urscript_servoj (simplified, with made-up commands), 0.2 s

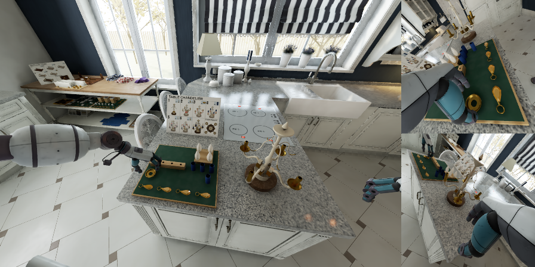R joints 118 108 -111 120 103 -57 -33, 426 -523 244, 0 0 -100, 77 64 0, 69, tips 22 13 154, 30 103 155, 6 102 155. L joints 103 81 -123 109 115 -35 -57, 504 400 69, 0 0 -100, -45 89 0, 70, tips 21 -13 153, 30 -103 155, 6 -103 155. Torso joints 556. Base. Head 13 40. Camera 129 18 696, 75 17 -64, 22 -98 0
right: servoj([2.0633, 1.8777, -1.9340, 2.0862, 1.7893, -1.0012, -0.5678])
right: rq_move(107)
right: set_thumb([0.022, 0.013, 0.154])
right: set_index([0.030, 0.103, 0.155])
right: set_middle([0.006, 0.102, 0.155])
left: servoj([1.8043, 1.4114, -2.1513, 1.9035, 2.0134, -0.6056, -1.0027])
left: rq_move(106)
left: set_thumb([0.021, -0.013, 0.153])
left: set_index([0.030, -0.103, 0.155])
left: set_middle([0.006, -0.103, 0.155])
set_torso([0.556])
set_base([0.000, 0.000, 0.0000])
set_head([0.2194, 0.6902])

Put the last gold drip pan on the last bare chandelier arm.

right: servoj([2.0632, 1.8762, -1.9344, 2.0854, 1.7893, -1.0008, -0.5672])
right: rq_move(106)
right: set_thumb([0.022, 0.012, 0.154])
left: servoj([1.7702, 1.3919, -2.1503, 1.8819, 2.0324, -0.5775, -1.0315])
set_head([0.2170, 0.6897])
